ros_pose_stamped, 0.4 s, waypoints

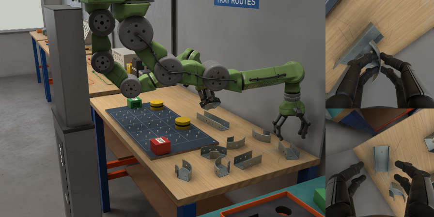R 663 -360 905, 8 -2 -100, -90 42 -8, 70, tips 18 -43 147, 18 43 147, -18 43 147, -18 -43 147. L 580 108 929, 47 5 -88, 55 76 33, 0, tips 19 5 146, 18 -8 146, -18 -7 146, -18 6 146. Base. Camera -325 -1295 1475, 39 86 -34, 91 -42 -2
right_pose: {position: {x: 0.6630, y: -0.3597, z: 0.9048}, orientation: {x: -0.539, y: 0.842, z: -0.029, w: 0.028}}
right_gripper: {position: 0.0699}
right_thumb: {thumb_x: 0.0184, thumb_y: -0.0429, thumb_z: 0.1468}
right_index: {index_x: 0.0184, index_y: 0.0430, index_z: 0.1467}
right_middle: {middle_x: -0.0184, middle_y: 0.0430, middle_z: 0.1467}
right_ring: {ring_x: -0.0184, ring_y: -0.0430, ring_z: 0.1467}
left_pose: {position: {x: 0.5805, y: 0.1076, z: 0.9293}, orientation: {x: 0.327, y: 0.914, z: 0.104, w: 0.219}}
left_gripper: {position: 0.0000}
left_thumb: {thumb_x: 0.0187, thumb_y: 0.0054, thumb_z: 0.1463}
left_index: {index_x: 0.0184, index_y: -0.0077, index_z: 0.1465}
left_middle: {middle_x: -0.0184, middle_y: -0.0067, middle_z: 0.1458}
left_ring: {ring_x: -0.0184, ring_y: 0.0063, ring_z: 0.1457}
base: {forward: 0.0000, left: 0.0000, turn_left: 0.000}

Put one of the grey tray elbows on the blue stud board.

right_gripper: {position: 0.0701}
right_thumb: {thumb_x: 0.0184, thumb_y: -0.0427, thumb_z: 0.1467}
right_index: {index_x: 0.0184, index_y: 0.0433, index_z: 0.1467}
right_middle: {middle_x: -0.0184, middle_y: 0.0434, middle_z: 0.1467}
right_ring: {ring_x: -0.0184, ring_y: -0.0433, ring_z: 0.1468}
left_pose: {position: {x: 0.5331, y: 0.1212, z: 0.9247}, orientation: {x: 0.533, y: 0.827, z: 0.112, w: 0.139}}
left_thumb: {thumb_x: 0.0185, thumb_y: -0.0163, thumb_z: 0.1338}
left_index: {index_x: 0.0184, index_y: 0.0238, index_z: 0.1268}
left_middle: {middle_x: -0.0184, middle_y: 0.0240, middle_z: 0.1272}
left_ring: {ring_x: -0.0184, ring_y: -0.0219, ring_z: 0.1275}
base: {forward: -0.0002, left: 0.0000, turn_left: 0.000}
